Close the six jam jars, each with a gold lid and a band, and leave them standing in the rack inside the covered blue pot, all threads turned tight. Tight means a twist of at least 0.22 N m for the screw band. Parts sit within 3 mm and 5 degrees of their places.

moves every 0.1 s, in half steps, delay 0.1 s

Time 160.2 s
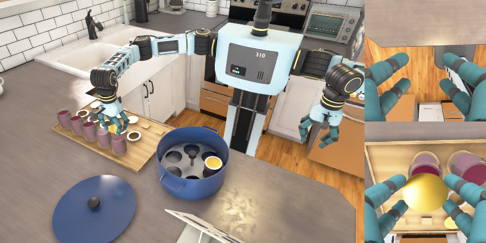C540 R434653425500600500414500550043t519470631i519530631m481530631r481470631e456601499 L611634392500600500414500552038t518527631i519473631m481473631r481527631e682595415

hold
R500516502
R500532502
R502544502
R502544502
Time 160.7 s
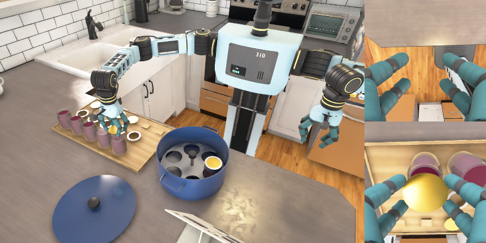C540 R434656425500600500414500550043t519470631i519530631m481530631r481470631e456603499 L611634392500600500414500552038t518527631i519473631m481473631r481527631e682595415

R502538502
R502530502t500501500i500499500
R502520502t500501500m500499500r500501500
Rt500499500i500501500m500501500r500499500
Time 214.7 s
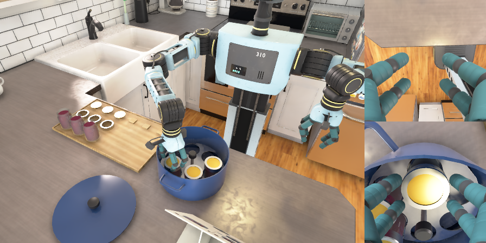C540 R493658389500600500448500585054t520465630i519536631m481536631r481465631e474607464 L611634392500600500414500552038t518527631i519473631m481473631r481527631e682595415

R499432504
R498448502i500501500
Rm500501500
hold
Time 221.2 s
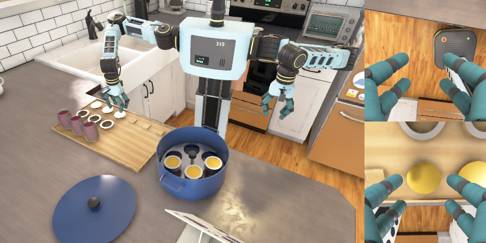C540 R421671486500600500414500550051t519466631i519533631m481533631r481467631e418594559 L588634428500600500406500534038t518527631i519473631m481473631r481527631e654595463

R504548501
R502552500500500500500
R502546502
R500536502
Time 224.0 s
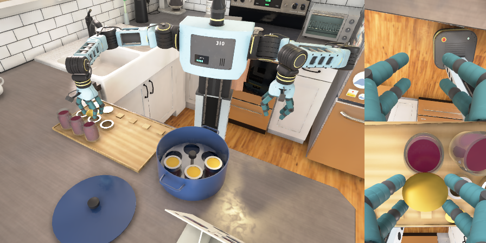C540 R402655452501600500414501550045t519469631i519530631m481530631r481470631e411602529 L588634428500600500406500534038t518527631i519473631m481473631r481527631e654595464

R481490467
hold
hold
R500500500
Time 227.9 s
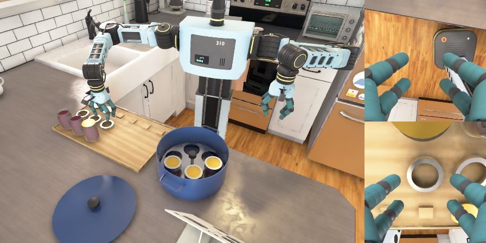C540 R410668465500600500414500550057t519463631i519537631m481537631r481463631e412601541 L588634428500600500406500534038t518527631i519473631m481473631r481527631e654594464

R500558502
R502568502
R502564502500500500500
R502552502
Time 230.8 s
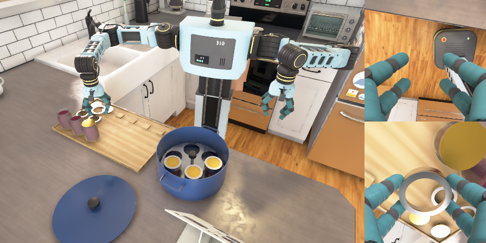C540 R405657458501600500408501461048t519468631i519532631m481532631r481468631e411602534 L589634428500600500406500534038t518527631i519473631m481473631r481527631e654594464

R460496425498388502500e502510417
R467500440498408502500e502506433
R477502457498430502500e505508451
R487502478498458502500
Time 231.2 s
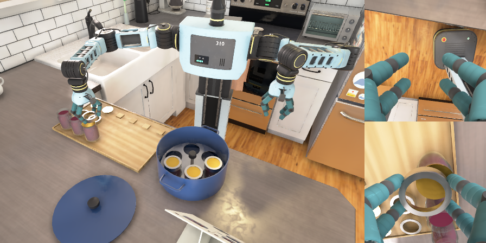C540 R400657447501600500439501421048t519468631i519532631m481532631r481468631e411603524 L588634427500600500406500534038t518527631i519473631m481473631r481527631e654595464

hold
hold
hold
hold
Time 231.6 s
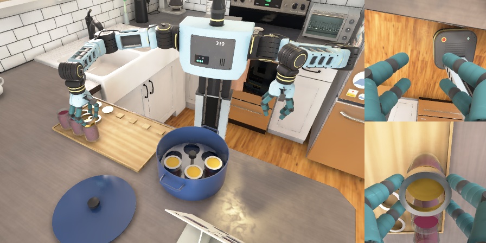C540 R398657445500600500450500413048t519468631i519532631m481532631r481468631e412603521 L588634428500600500406500534038t518527631i519473631m481473631r481527631e654595464

R502500502500498500500
R502506502500492500500
R500514502500482500500
R500522502500476500500
R500524502500474500500
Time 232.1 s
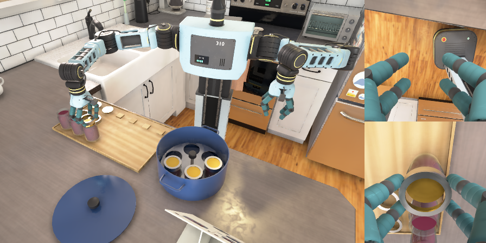C540 R399659445500600500455500411048t519468631i519532631m481532631r481468631e412604521 L589634428500600500406500534038t518527631i519473631m481473631r481527631e654595464

R500524502500480500500
R500520502500496500500
R502516502500542500500
R502512502500588502500
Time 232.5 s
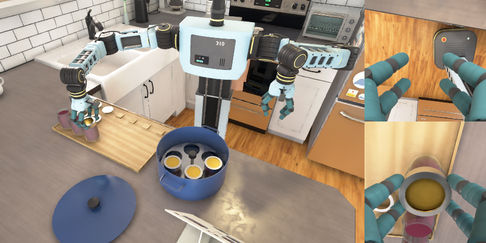C540 R399663445500600500459500409048t519468631i519532631m481532631r481468631e412605521 L589634428500600500406500534038t518527631i519473631m481473631r481527631e654595464

R500512502500622502500
R500510502500638500500
R500508502500644500500
R500506502500646500500
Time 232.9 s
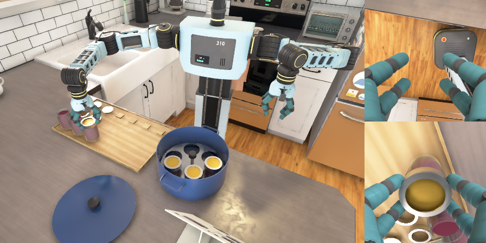C540 R399663445500600500409500458048t519468631i519532631m481532631r481468631e412605520 L589634428500600500406500534038t518527631i519473631m481473631r481527631e654595464

R500506502500646500500
R500506502500646500500
R500506502500646500500
R500506502500646500500
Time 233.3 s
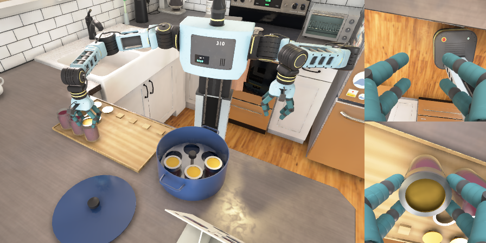C540 R399663445500600500407500538048t519468631i519532631m481532631r481468631e412606521 L589634428500600500406500534038t518527631i519473631m481473631r481527631e654595464

R500506502500646500500
R500506502500646500500
R500506502500646500500
R500506502500646500500
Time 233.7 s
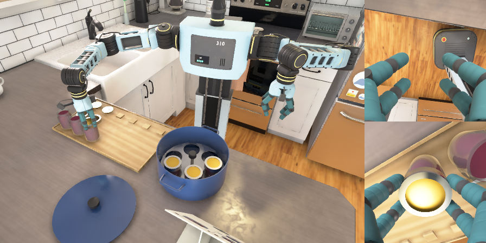C540 R399663445500600500455500589048t519468631i519532631m481532631r481468631e412606521 L589634428500600500406500534038t518527631i519473631m481473631r481527631e654595464

R500506502500644500500
R500506502500644500500
R498506502500646500500
R498506502500646500500
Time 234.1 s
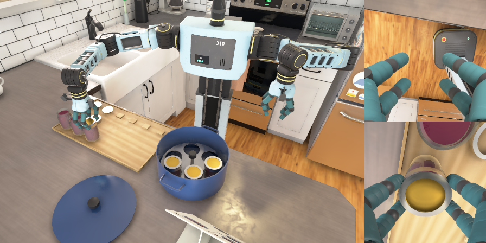C540 R399663445500600500534500594048t519468631i519532631m481532631r481468631e412607521 L589634428500600500406500534038t518527631i519473631m481473631r481527631e654595464

R500506502500646500500
R500506502500646500500
R500506502500646500500
R501506504500646498500
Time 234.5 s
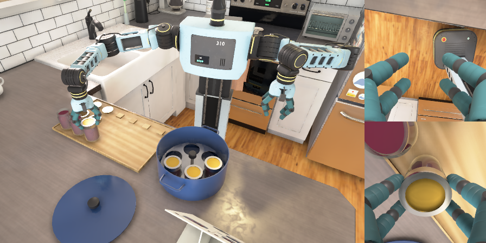C540 R399663445499600500596500529048t519468631i519532631m481532631r481468631e412608521 L589634428500600500406500534038t518527631i519473631m481473631r481527631e654595464

R501506504500646500500i501477494m501478494r501522494
R500506502500646500500i501477494m501478494r501522494
R500506502500644500500i501477494m501478494r501522494
R500506502500644500500i501477494m501478494r501522494
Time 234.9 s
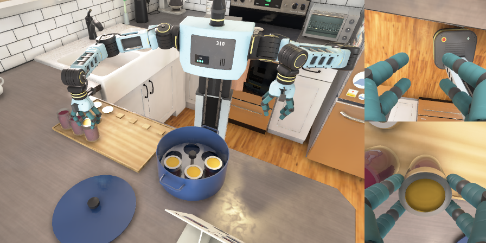C540 R399664445500600500587500450048t519468631i519532631m481532631r481468631e412608521 L589634428500600500406500534038t518527631i519473631m481473631r481527631e654595464

R500506502500646500500i501477494m501478494r501523494
R500504502500638500500i501477494m501478494r501523494
R500504502500600500500i501477494m501478494r501523494
R500504502500556500500i501477494m501478494r501522494
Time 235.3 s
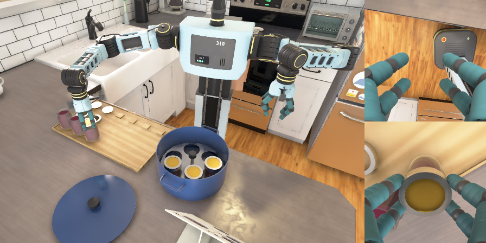C540 R399664445500600500535500407048t519468631i519532631m481532631r481468631e412609520 L589634428500600500406500534038t518527631i519473631m481473631r481527631e654595464

Ri501477494m501478494r501522494
Ri502477494m502478494r502522494
Ri502477494m502478494r502523494
Ri502477494m502478494r502523494
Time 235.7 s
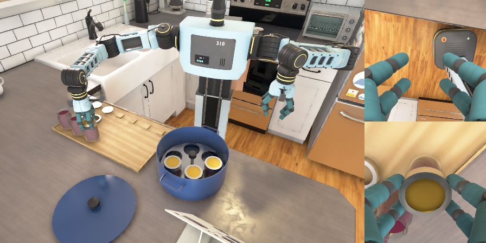C540 R399664445500600500520500402048t519468631i519532631m481532631r481468631e412609520 L589634428500600500406500534038t518527631i519473631m481473631r481527631e654595464

R500498502t499508499i501488498m501489498r501512498
R500496502t500499500i500499500m500499500r500499500
R500494502500492500500t500498500i500502500m500502500r500498500
R500494502500478500500t500496500i500504500m500504500r500496500
R501496504500446500500t500494500i500507500m500507500r500494500
R503496504500406500500t500493500i500507500m500507500r500494500
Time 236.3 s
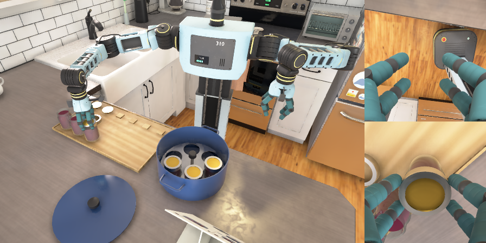C540 R398663445500600500532500405057t519464631i519536631m481536631r481464631e412609521 L588634428500600500406500534038t518527631i519473631m481473631r481527631e654595464

R502498502500374500500t499496500i500504500m500504500r500496500
R502498502500354500500i500501500
R500500502500348500500
R500500502500346500500t500501500
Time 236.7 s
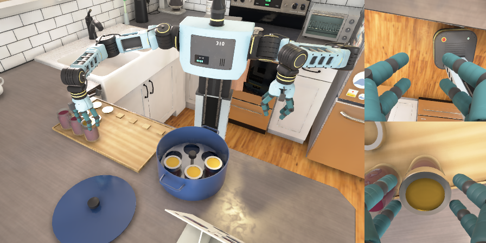C540 R399663445500600500583500444065t518460631i519540631m481540631r481460631e412609521 L589634428500600500406500534038t518527631i519473631m481473631r481527631e654595464

R500500502500346500500
R502498502500346500500
R502498502500344500500
R502498502500344500500
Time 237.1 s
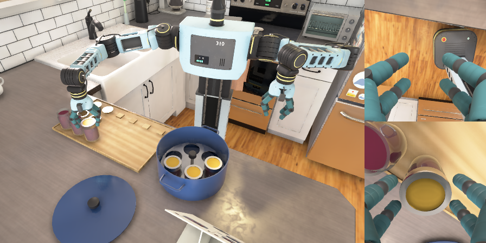C540 R399663445500600500593500538064t518460631i519540631m481540631r481460631e412609521 L588634428500600500406500534038t518527631i519473631m481473631r481527631e654595464

R500498502500346500500
R500498502498346500500
R500498502498346500500
R500500502498344500500e498490500
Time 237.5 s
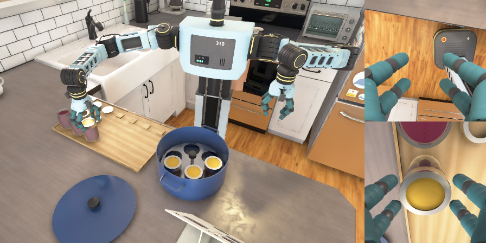C540 R398663445500600500530500595064t518460631i519540631m481540631r481460631e412609521 L588634428500600500406500534038t518527631i519473631m481473631r481527631e654595464

R502500502500344500500
R502498502500346500500
R502498502500346500500
R500498502500346500500
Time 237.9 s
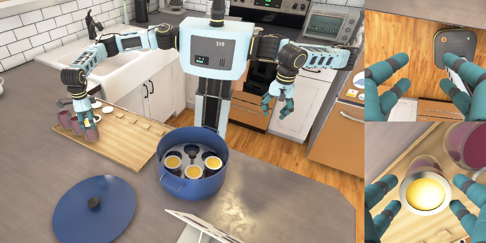C540 R399663445500600500455500589064t518460631i519540631m481540631r481460631e412607521 L588634428500600500406500534038t518527631i519473631m481473631r481527631e654595464

R500498502498346500500
R500498502498346500500
R500498502500372500500t500505500i500495500m500495500r500505500
R500498502500418500500
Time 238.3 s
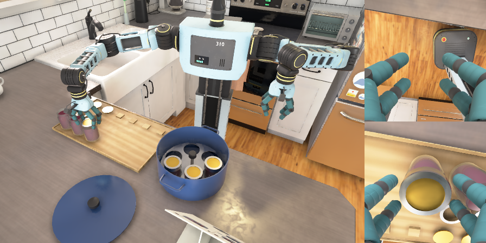C540 R398663445500600500403500523063t518460631i519540631m481540631r481460631e412607521 L588634428500600500406500534038t518527631i519473631m481473631r481527631e654595464

Rt500505500i500495500m500495500r500505500
Rt500505500i500495500m500495500r500505500
Rt500505500i500495500m500495500r500505500
R501500504t500499500i500495500m500495500r500501500
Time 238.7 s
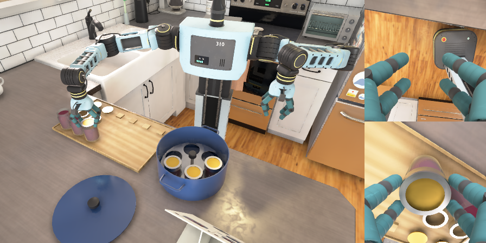C540 R398663445500600500400500498052t519465631i519534631m481534631r481465631e412607521 L589634428500600500406500534038t518527631i519473631m481473631r481527631e654595464

R501500504500500500500t500505499i500492499m500492499r500508499
Rt500517496i500476494m500475494r500525494
Rt500528491i500462485m500461485r500540485
Rt500530490i500457482m500457482r500544482
Rr500542482
Ri500457481m500457481
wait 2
R502502502500524500500
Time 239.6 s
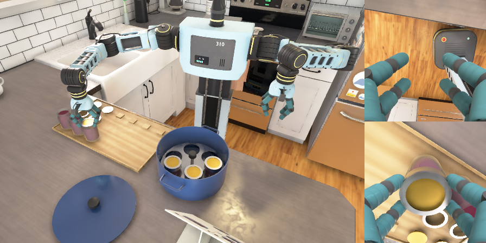C540 R398663445500600500400500497047t519469630i519532631m481532631r481468631e412607521 L589634428500600500406500534038t518527631i519473631m481473631r481527631e654595464

R502508502500570500500
R502512502500610500500
R501516504500636500500
R500520502500644500500
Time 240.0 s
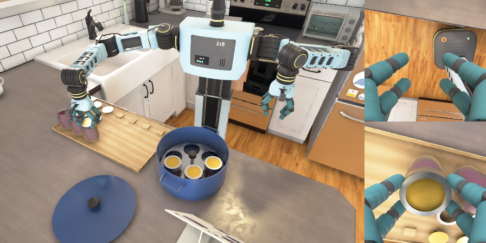C540 R399663445500600500411500545047t519469630i519532631m481532631r481468631e412608521 L589634428500600500406500534038t518527631i519473631m481473631r481527631e654595464

R500522502500648498500
R500522502500648498500
R501522504500648498500
R501522504500648500500
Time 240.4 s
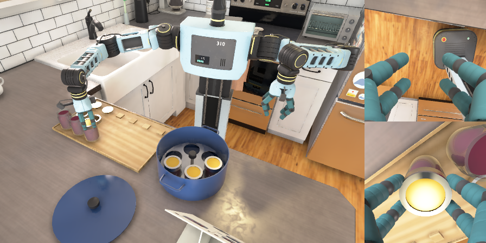C540 R398664445500600500474500596047t519469630i519532631m481532631r481468631e412609520 L589634428500600500406500534038t518527631i519473631m481473631r481527631e654595463

R500524502500648500500
R500524502500640500500
R500524502500624498500
R500524502502610498500
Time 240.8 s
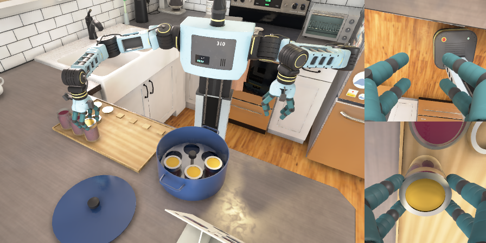C540 R399664445500600499550501587047t519469630i519532631m481532630r481468631e412609520 L589634428500600500406500534038t518527631i519473631m481473631r481527631e654595463

R500524502502600498500
R500524502502598500500
R498526502500596500500
R496526501502598500500
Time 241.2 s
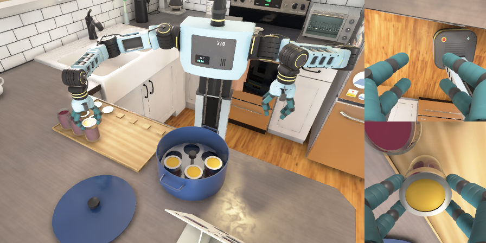C540 R399664446500600500588500547047t519469630i519532631m481532631r481468631e412610521 L589634428500600500406500534038t518527631i519473631m481473631r481527631e654595463

R496524501502598500500
R494526501502588500500
R494526501502568500500
R494526501502550500500
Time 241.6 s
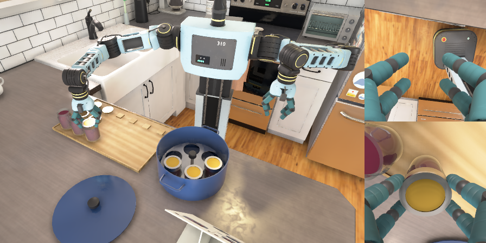C540 R399664445500600499600500500047t519469630i519532631m481532631r481468631e413610520 L589634428500600500406500534038t518527631i519473631m481473631r481527631e654595463

R494528501502540500500
R494504499500496500500
hold
hold
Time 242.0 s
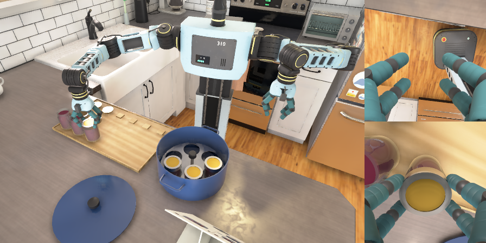C540 R399664445500600499600500494047t519469630i519532631m481532631r481468631e413610520 L589634428500600500406500534038t518527631i519473631m481473631r481527631e654595463

hold
hold
R502488502
R508470501500496500500
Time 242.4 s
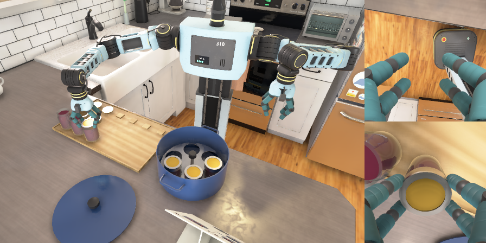C540 R399664445500600499600500496047t519469630i519532631m481532631r481468631e412610521 L589634428500600500406500534038t518527631i519473631m481473631r481527631e654595463

R529444494500486500500
R559428489500472500500
R592426480500458500500
R615436474500446500500
